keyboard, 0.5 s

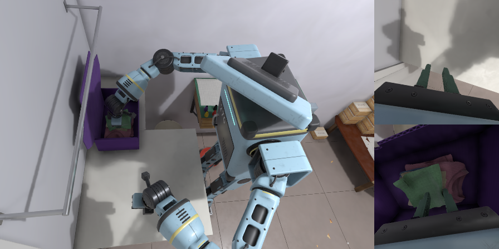R -240 1056 693, -6 99 15, 11 16 -98, 32. L -55 928 226, -27 96 5, 96 26 12, 30. Base. Camera 1139, 11 82 56, 99 -13 0

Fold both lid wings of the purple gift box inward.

R> d2 r20 s1 k3
